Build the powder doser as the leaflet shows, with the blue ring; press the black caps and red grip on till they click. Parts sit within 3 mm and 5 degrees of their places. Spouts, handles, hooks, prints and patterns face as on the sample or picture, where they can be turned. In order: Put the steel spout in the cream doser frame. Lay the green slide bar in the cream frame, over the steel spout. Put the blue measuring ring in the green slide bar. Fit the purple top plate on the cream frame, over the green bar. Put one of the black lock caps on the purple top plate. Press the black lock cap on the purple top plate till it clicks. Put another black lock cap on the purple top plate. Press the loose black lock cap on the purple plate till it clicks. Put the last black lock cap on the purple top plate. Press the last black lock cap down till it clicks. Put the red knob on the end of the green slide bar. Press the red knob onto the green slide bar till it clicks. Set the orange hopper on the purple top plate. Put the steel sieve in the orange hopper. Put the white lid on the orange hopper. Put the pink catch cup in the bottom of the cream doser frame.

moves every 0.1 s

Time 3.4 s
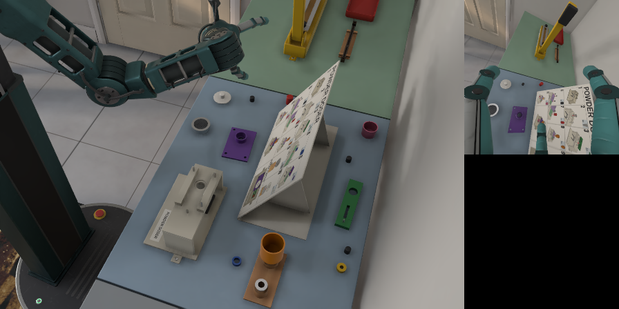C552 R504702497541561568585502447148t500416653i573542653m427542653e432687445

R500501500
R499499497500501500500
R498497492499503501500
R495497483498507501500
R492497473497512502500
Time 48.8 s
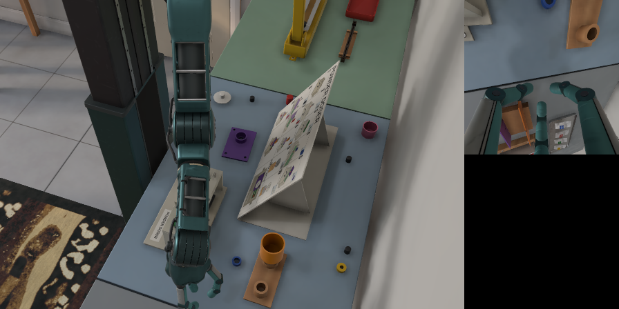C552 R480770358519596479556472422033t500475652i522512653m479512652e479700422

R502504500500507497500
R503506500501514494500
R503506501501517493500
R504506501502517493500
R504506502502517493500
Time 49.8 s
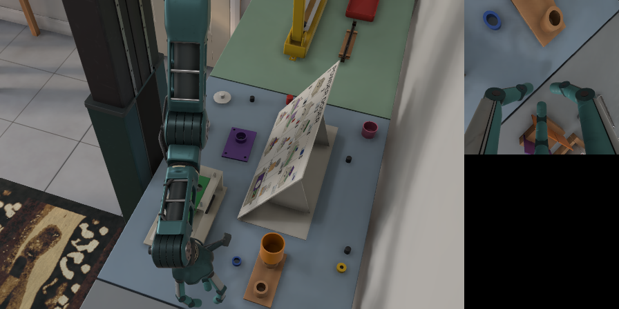C552 R485774360526593473496473404033t500475652i522512653m479512652e475700422

R504505504504517494500
R504505505504517495500
R505505505505517495500
R505504505505517495500
R505504505505517495500
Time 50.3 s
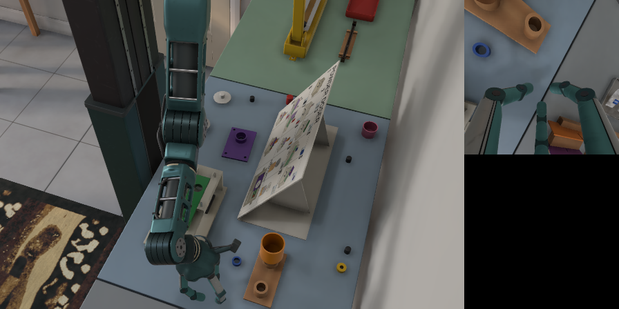C552 R487776362526593473467482407033t500475652i522512653m479512652e473702424

R505504506505517495500
R505503506506517496500
R505503506506517496500
R505503506506517497500
R505504508506517497500
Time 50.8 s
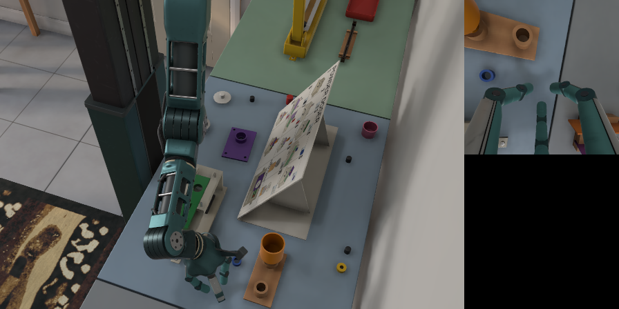C552 R490777366524594476435496424033t500475652i522512653m479512652e473704429

R505503508506517497500
R505503508506517497500
R505502507506517498500
R505503508506517499500
R505503508506517499500
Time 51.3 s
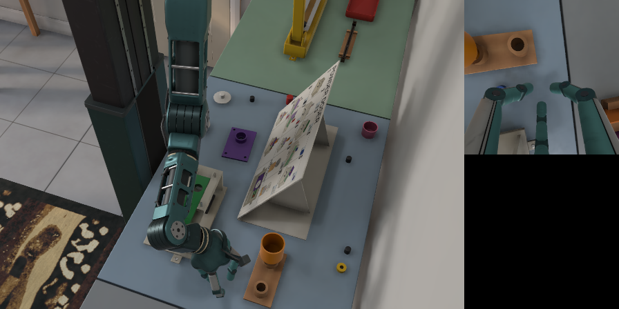C552 R492778370520596479414507449033t500475652i522512653m479512652e474706435

R506502509506517499500
R506501509506518499500
R505502509506518500500
R505502509506517500500
R505502509506517500500
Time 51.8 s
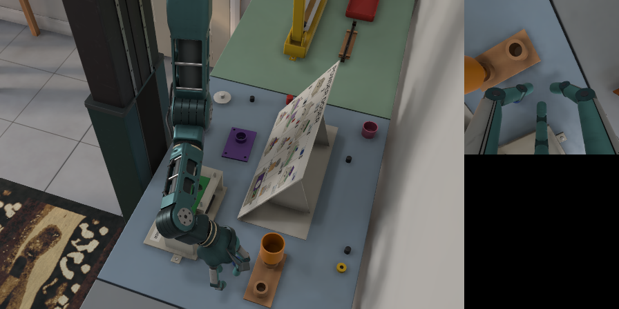C552 R495779375515598485403512481033t500475652i522512653m479512652e476709443

R506503509505518501500
R506502509505518501500
R505502510505518501500
R505502509505517501500
R505502509504517501500
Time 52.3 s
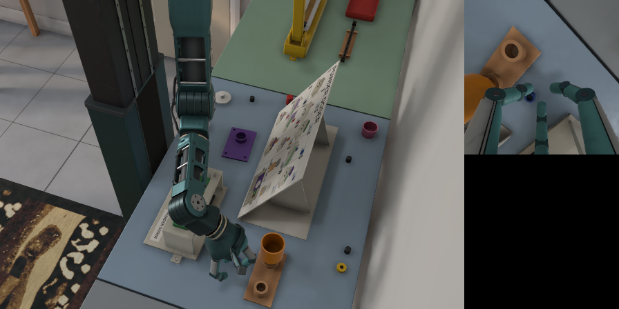C552 R498779380509599491402510515033t500475652i522512653m479512652e478711452

R506502509504518502500
R506502509504518502500
R505502509504517502500
R505502508503516502500
R505502507503515502500
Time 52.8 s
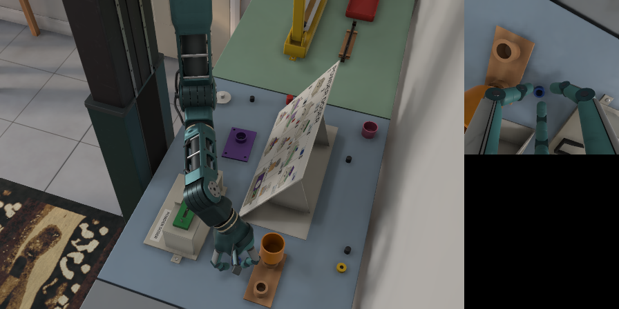C552 R501780385503600496410505543033t500475652i522512653m479512652e478711460

R504502507503512502500
R503502505502510502500
R502502504501508501500
R502502503501506501500
R501502502501504501500
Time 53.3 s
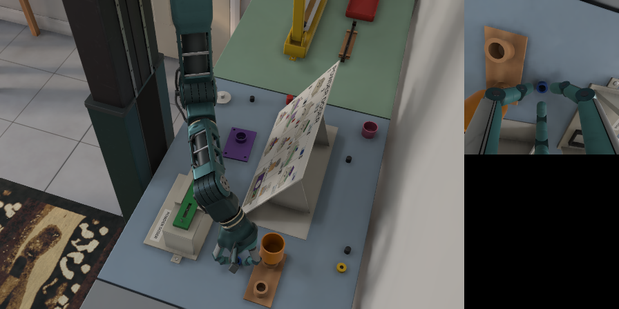C552 R502780388500600500420500559033t500475652i522512653m479512652e478712463

R501502501500503500500
hold
hold
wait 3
R499508501501500500500
R498515501t500502500i497499500m502499500
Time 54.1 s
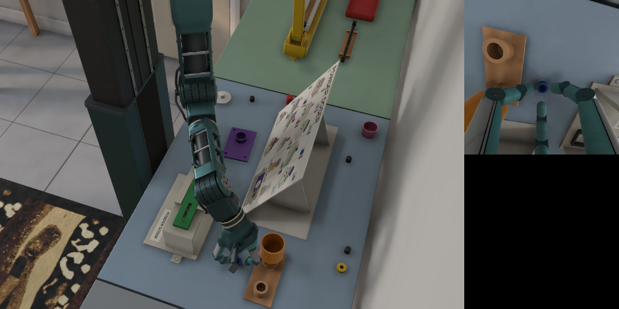C552 R502782388500600500421500561033t500475652i522512653m479512652e478712463

R499517501t500508500i496497500m507496500
R499515501t500510500m504498500
R500509501t500504500i495497500m504497500
Rt500503500i495497500m504498500
Ri497498499m503498499
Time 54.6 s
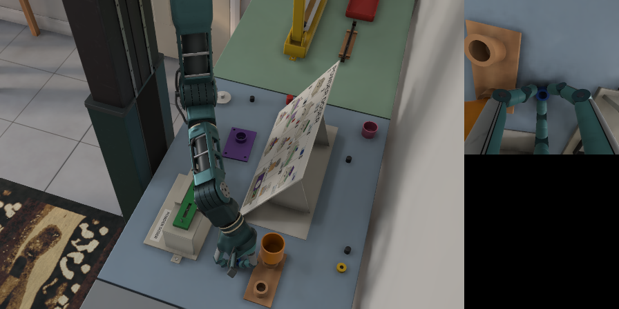C552 R502787388500600500421500561021t500482652i517510653m483510653e478712462

Rt500507497i493496496m507496496
R500502500t500510495i488493493m512493493
Rt500511494i487492492m513492492
Rt500508496i489494494m511494494
Rt500506498i492495496m508495496
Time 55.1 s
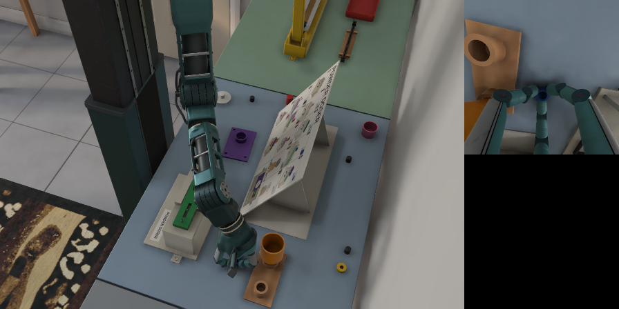C552 R502787389500600500421500561018t500484652i516509652m485509652e478712462

Rm508495496
Rt500506497
R500500500t500507497m508495496
R500496500
R499490501
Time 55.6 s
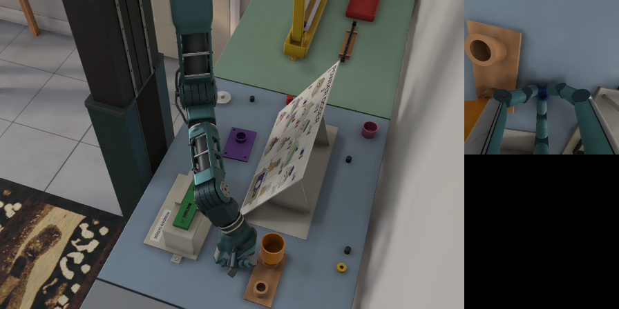C552 R502786389500600500421500561019t500484652i516509652m484509652e478712462

R495484503500501499500
R489478505500503498500
R482470510499505497500
R477464514500505496500i491494496m509494496
R476462520501503498500t500508496i490493495m510493495
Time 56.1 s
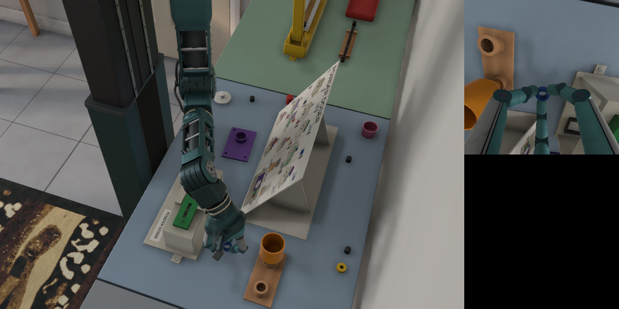C552 R495772393505600499424504565019t500484652i516509652m484509652e478711471

R478462525503500501500t500510495i488493494m511492494
R482465532505496504500i488492493m512492493
R484470536506492506500i488492493m512492493
R484476539504490505500i488492493m512492493
R483483541501489503500m512492494
